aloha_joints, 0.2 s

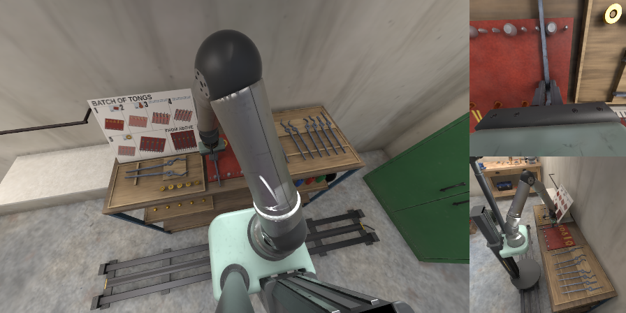R joints -29 29 -7 125 8 27 13, 417 159 24, 0 0 -100, -6 100 0, 10. Torso joints 508. Base. Camera 0 137 685, 52 -10 -85, -19 -98 0
[-0.512, 0.505, -0.128, 2.177, 0.135, 0.472, 0.219, 0.09, 0.508, 0.000, 0.000, 0.000]

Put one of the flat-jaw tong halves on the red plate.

[-0.511, 0.505, -0.128, 2.177, 0.135, 0.472, 0.219, 0.28, 0.508, 0.000, 0.000, 0.000]
